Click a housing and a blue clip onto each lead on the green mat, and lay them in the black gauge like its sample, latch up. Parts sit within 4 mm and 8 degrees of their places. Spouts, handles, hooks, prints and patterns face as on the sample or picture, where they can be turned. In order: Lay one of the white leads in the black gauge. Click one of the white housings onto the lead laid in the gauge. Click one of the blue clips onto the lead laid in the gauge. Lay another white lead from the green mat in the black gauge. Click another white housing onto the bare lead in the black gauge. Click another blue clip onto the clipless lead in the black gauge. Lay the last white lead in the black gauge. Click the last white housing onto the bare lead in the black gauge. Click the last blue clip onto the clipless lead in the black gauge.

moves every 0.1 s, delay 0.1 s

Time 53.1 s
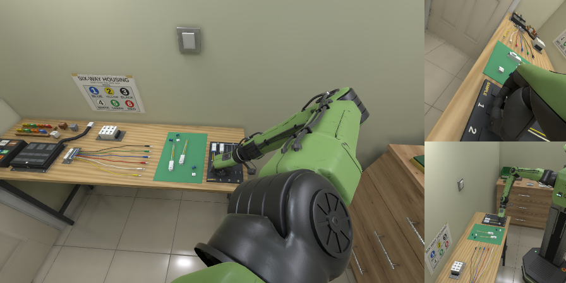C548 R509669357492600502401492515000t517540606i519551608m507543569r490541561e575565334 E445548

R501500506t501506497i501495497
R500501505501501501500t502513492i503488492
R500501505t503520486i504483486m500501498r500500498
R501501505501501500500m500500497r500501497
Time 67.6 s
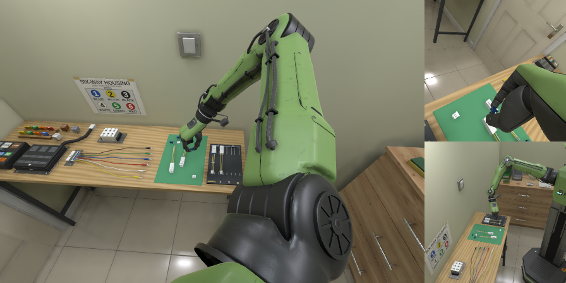C548 R481638369499600500406499465002t515535624i516561625m507545564r490542556e540536351 E445548

R503504513500518502500
R503504513500518502500
R503504512500516501500
R502503511500514501500
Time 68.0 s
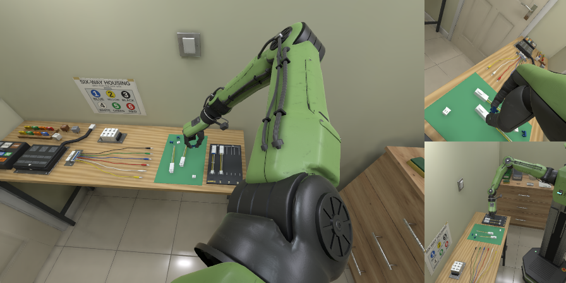C548 R482640375496600500401496491002t515535624i516561625m507545564r490542556e546539350 E445548

R501502509501511501500
R501501506501508501500
R501501503500505501500
R501500501500502500500
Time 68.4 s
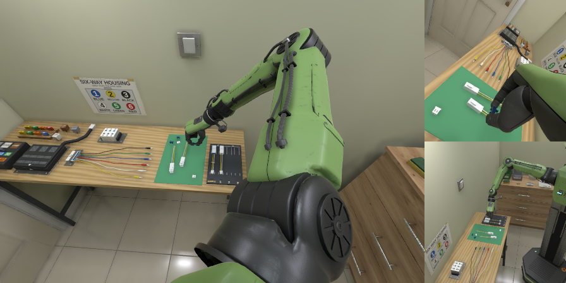C548 R483641378495600501400495505002t515535624i516561625m507545564r490542556e549541350 E445548

R500500500
hold
hold
R500504499e500505500
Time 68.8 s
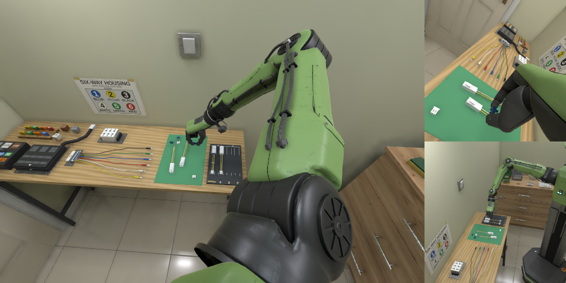C548 R483641378495600502400495506002t515535624i516561625m507545564r490542556e549541350 E445548

R500511499e500512500
R499519500e500518500
R499526501e500522500
R499528501e500524500
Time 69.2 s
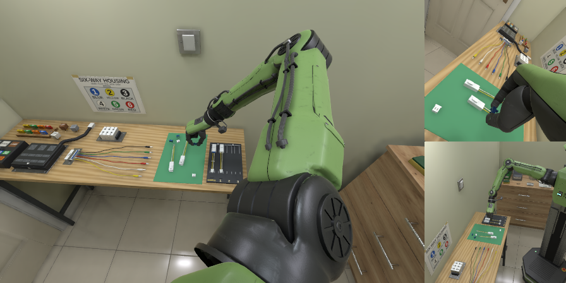C548 R483641378495600502400495506002t515535624i516561625m507545564r490542556e549542350 E445548

R499527500i501488496m500500499r500501499e500523500
R498525501e500523500
R498524501e500522500
R498525501e500522500
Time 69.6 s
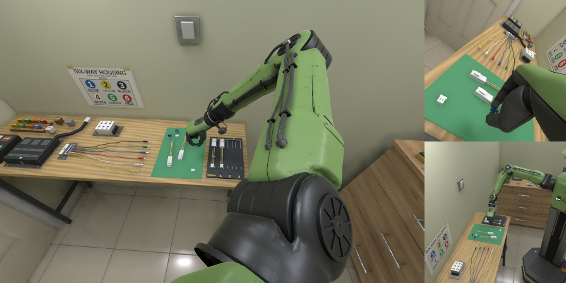C548 R483642378496600502400496507002t516535624i515561625m507545563r490543555e549542350 E445548

R498523501e500522500
R498518501e500521500
R498510501e500512500
hold
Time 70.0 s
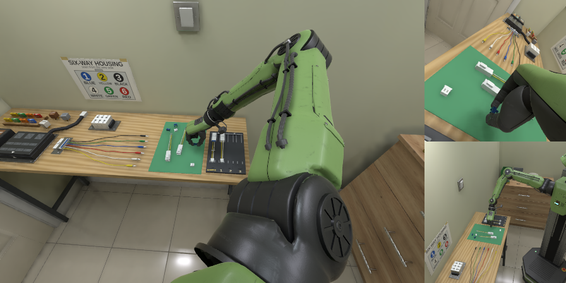C548 R483641378495600502400495506002t516535624i515561625m507545563r490543555e549541350 E445548

hold
R501499499
hold
hold
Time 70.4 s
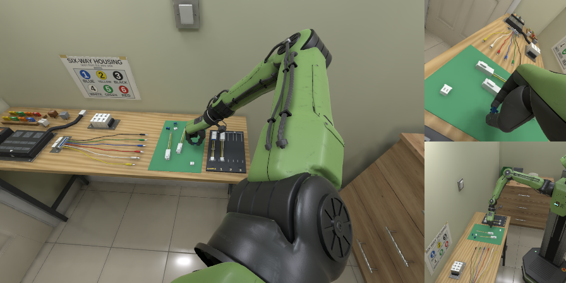C548 R483641378495600501400495506002t516535624i515561625m507545563r490543555e549541350 E445548

R500503500
R500509500e500509500
R500514500e500514500
R500513500e500513500
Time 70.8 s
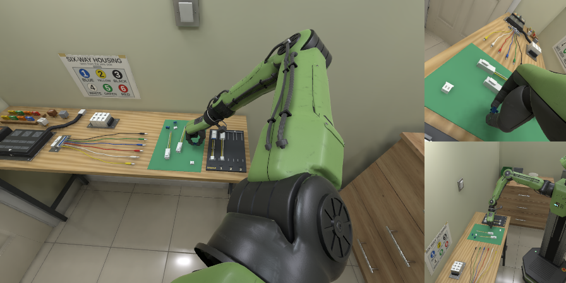C548 R483641378495600502400495506002t516535624i515561625m507545563r490543555e549541350 E445548

Re500507500
Rt500510497i502488496
hold
hold
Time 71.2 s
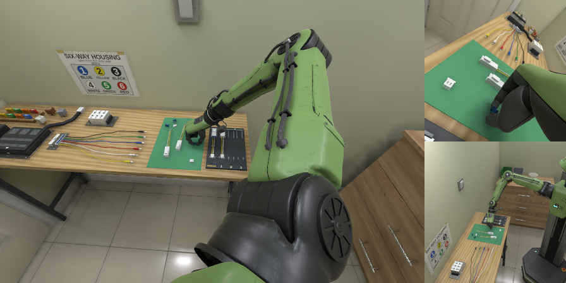C548 R483641378495600502400495506003t515535624i516561625m507545563r490543555e549541350 E445548

Rt501508498i502491497
Rt500503499i500497499
Rt501500500i500501500
Rt500498500i499502500
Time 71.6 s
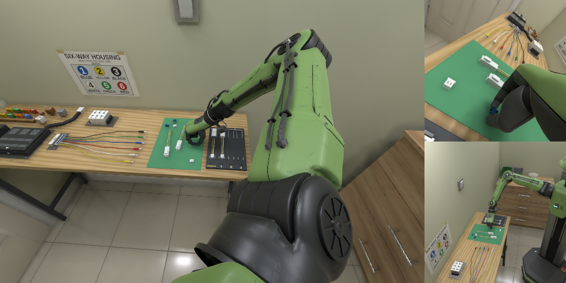C548 R483641378495600502400495506004t515534624i515561625m507545563r490543555e549541350 E445548

Rt501497500i500503500
Rt500496500i500504500
Rt500494500i500504500m500499505r500498504
Ri500502500m500499506r500497506
